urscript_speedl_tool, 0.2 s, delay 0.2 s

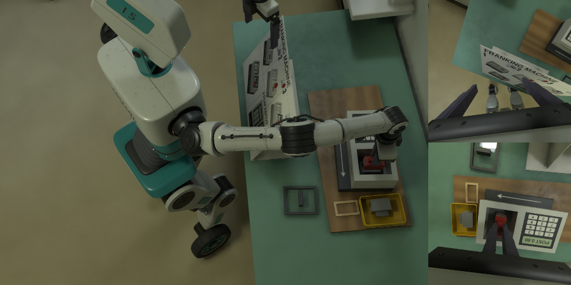R 355 1453 647, 0 100 1, 3 -1 100, 13. L 16 1275 1043, 0 100 0, 57 0 -82, 128. Base. Camera 2385, -10 89 45, 99 11 0

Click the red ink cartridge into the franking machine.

speedl(in_tool([0.005, 0.002, 0.043, 0.06, -0.02, 0.00]), a=5) # right
rq_move(255) # right
speedl(in_tool([0.000, 0.000, 0.000, 0.00, 0.00, 0.00]), a=5) # left
rq_move(0) # left
set_base([0.000, 0.000, 0.00])
